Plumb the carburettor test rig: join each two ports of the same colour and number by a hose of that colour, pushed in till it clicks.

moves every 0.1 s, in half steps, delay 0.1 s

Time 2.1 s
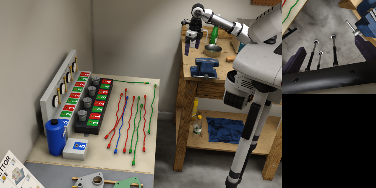C533 R583693656500600500560500580110e664667634

hold
B502498502
B506493507
B512486513
B518478519
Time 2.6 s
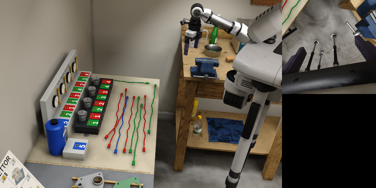C533 R580692658500600500558500581110e662667638

B523472525
B528468530
B531465533
B533462535
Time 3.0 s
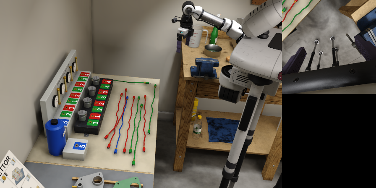C533 R568692667500600500551500586110e650667654

B533461536
B533462536
B532464534
B529467531
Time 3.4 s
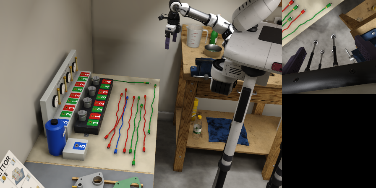C533 R553693676501600500542500591110e638667669

B525471527
B520477522
B514483516
B508490510
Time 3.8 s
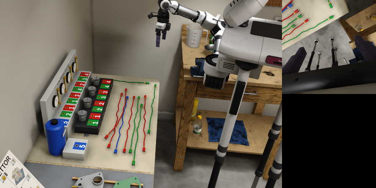C533 R539693682501600500535500594110e623667684

hold
hold
B500500500
R500494500e500494500
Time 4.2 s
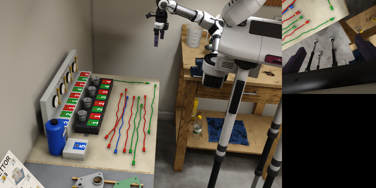C533 R538692682501600500534500594110e622667684

R500480502e500478500
R500462500e500462500
R500454498e500456500
R500456500e500458500
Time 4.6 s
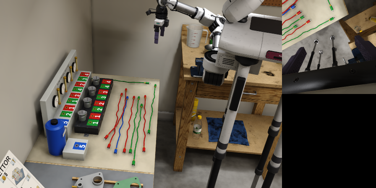C533 R538685682500600500534500594110e622660684

R500466500e500464500
R500482500e500478500
hold
hold
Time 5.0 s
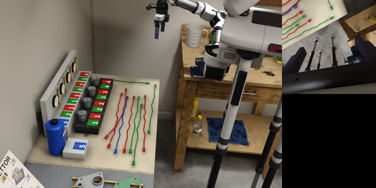C533 R538681682501600500534500594110e622655685

hold
R500498500
hold
R498500498
R492506494496504502500
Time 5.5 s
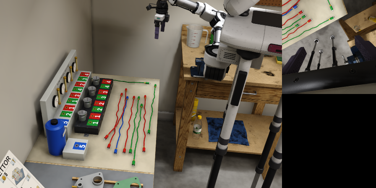C533 R538681682501600500534500594110e622655685

R484512489490508504500e498504502
R473520483484512509500e500504502
R463526475478518511500e498506504
R455530468472524513500e498508504
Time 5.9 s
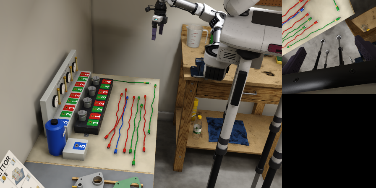C533 R532685679494599489543512590110e621656685

R444532460466530513500e496514506
R438530456458538514500e494514506
R430528455453544514500e496514506
R424524457446552512500e496516506
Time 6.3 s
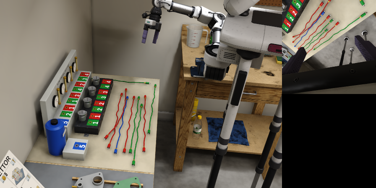C533 R519692670478591465562541567110e620659686

R416518461440560508500e494520508
R413514471434566505500e494522508
R409512484428570501500e494522508
R408510504424576495500e494522508
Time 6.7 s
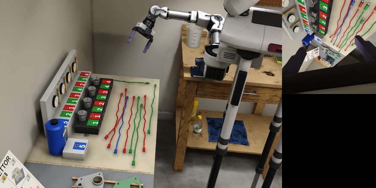C533 R500695663452567443579561507110e618663688

R409512526422580491500e492524508
R414522549419582487500e498522506
R423532571417584485500e496524506
R433546591419586483500e498524506
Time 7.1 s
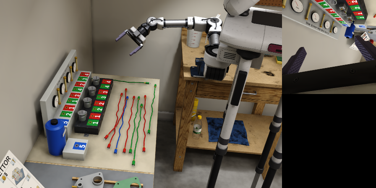C533 R482700673423539450563535430110e616667690

R450562606421586481500e496522506
R468578615423584481500e494522506
R487590617427582483500
R505598616433580483500
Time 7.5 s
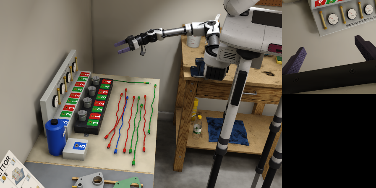C533 R474716696406532485509478403110e615673691

R520604609441576482500
R534604599449570484500
R543598584455564488500
R549590570464558489500
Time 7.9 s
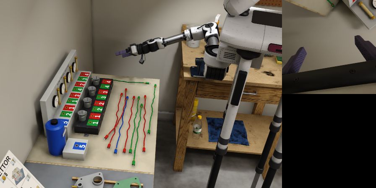C533 R480735715410541515463447424110e614675692

R550578558472550489500
R544562544478540491500
R535546531484530493500e494498500
R523532519490518494500e492496500
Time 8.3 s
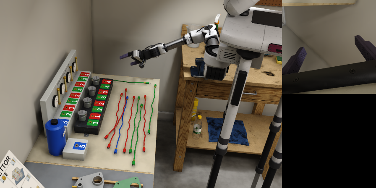C533 R490751727422552535438437453110e615678692

R510514508496508498500e494498500
R504504502e496500500
Re498500500
hold
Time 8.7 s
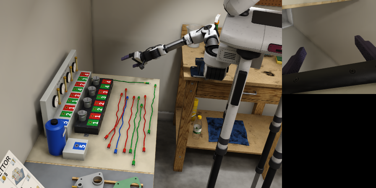C533 R492754728425554538434437459110e614678692

hold
R508478496498504496460
R513454485498508494460
R514446459496512488460
R513454431493518480500e475410475
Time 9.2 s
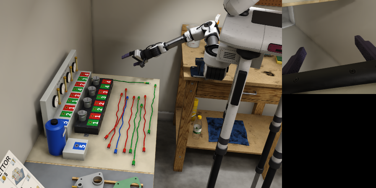C533 R494748726428557540431439463110e613665689

R511470412493522476500e473444483
R506486402495522474460e470486495
R502496400497520472460e458518506
R500504398497520472460e446534510
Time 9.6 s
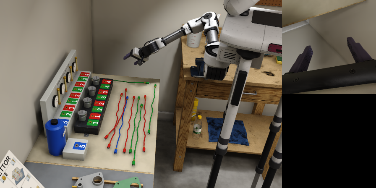C533 R496741707446569548416450477064e606660688

R498510398501518472471e428540509
R496516398503518472500e408536502
R494520400505518470500e387518486
R494524402507516470500
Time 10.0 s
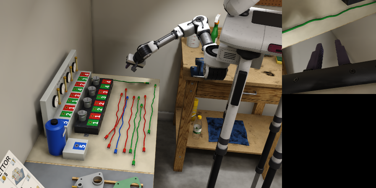C533 R495743688465577553407466488028e594666689

R494534406511514472500
R495544414513514473500
R496558442513512475500e392526452
R497568474513510477500e412528455
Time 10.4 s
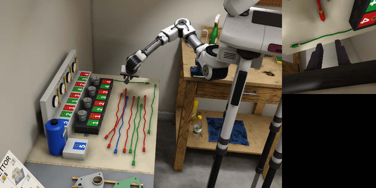C533 R494750668489578561401488497028e567670682

R498558500509508486500e449528474
R501542514506504492500
R500522512
hold
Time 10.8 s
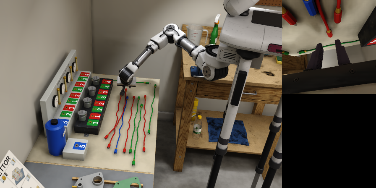C533 R494763667502574568400500503028e554676676

R500500500
hold
R500502502500500500497
R494516508500498500497
R491530514502498502500
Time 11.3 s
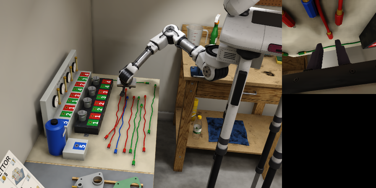C533 R493765667501574568400500502028e554677676

R493530516
R496524512
R500516508
R500510506
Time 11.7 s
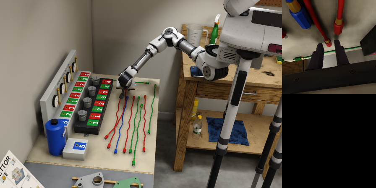C533 R492770670501573568400499501025e554680676

R498506504
hold
hold
R502500500500500500475
hold
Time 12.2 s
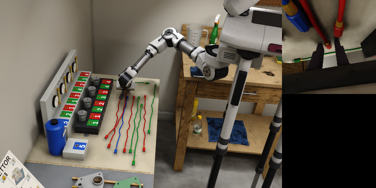C533 R492771671500573568400499501025e554681676

R500500500
hold
hold
hold
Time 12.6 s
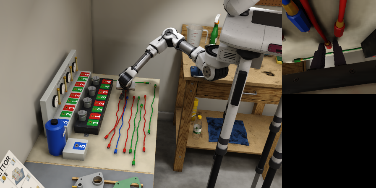C533 R492771671500573568400499501013e554681676

hold
hold
R500482494494500498500
R500464490488502496500
R500464492478506497500e525476513
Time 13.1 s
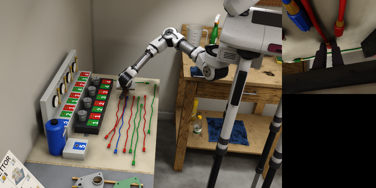C533 R492768670501575566400500501012e556679677

R498474496470510495500
R494480498466512493500
R492482498464512491500
R492484500464514493500
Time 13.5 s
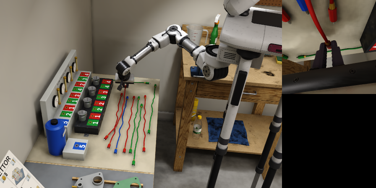C533 R491763669509588547401505509012e561678680

R490484500466516493500
R490486500468518491500
R490486500468520491500
R488486502470520493500e498514500
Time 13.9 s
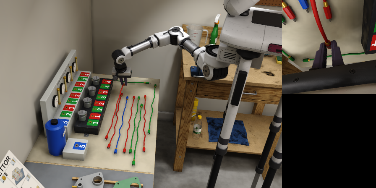C533 R489759669518596522403514519012e562682682

R488484502472522493500
R486484503472524493500
R486488503474526493500
R488488504476528493500
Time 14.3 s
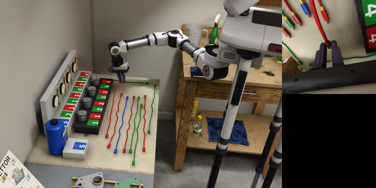C533 R487756669524597500407523529012e561685681

R488486502478530493500
R486486503480530493500
R484488505482532495500
R486488505484534497500e494508498
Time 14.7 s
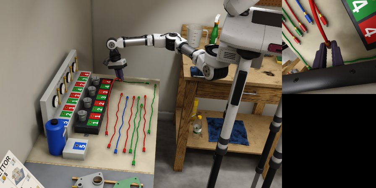C533 R483753670527593475419536546012e558690679

R486488505488536498500e502502502
R484488505490536500500e506502506
R484490505492538502500
R484490507496538504500
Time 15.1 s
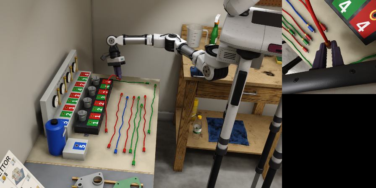C533 R480751671518590461434541563012e559691680

R484488507498536506500
R484488505500536510500
R482490505502536512500
R482492507505536514500e543492522
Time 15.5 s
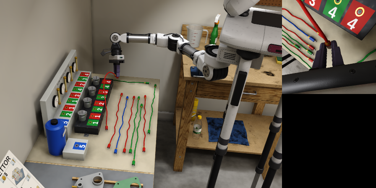C533 R477749673501591457451538579012e566691684

R484492507507534516500e545490522
R484492507507532518500e549492520
R482492507509532520500e547494518
R480494507509530522500e547494516
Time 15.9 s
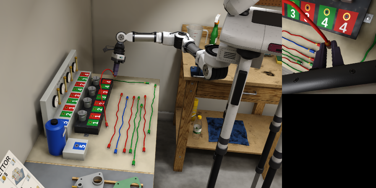C533 R473747674480591464469529591012e576689688

R480494507509528524500e545494514
R482494507511526526500e541492512
R482496507511526526500e540490510
R480498509511526526500
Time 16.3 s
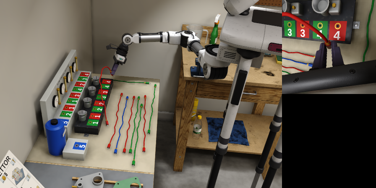C533 R469746676458588478485517597012e585687691

R480500509511524528500
R480502507513522530500
R480508507513520530500
R478520505511518530500
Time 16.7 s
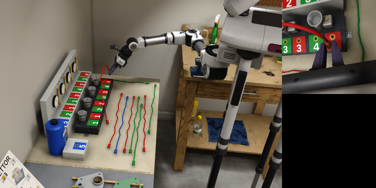C533 R464746677438578495500506600012e590687692

R474532505509516526500
R474536503507510518500e492542498
R476532501
R486520503502502502500
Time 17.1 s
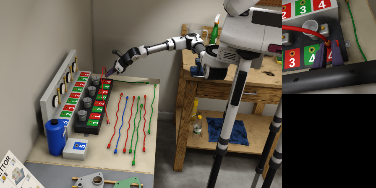C533 R459753678427568506508500600012e589695692

hold
hold
hold
R500504496498500502500
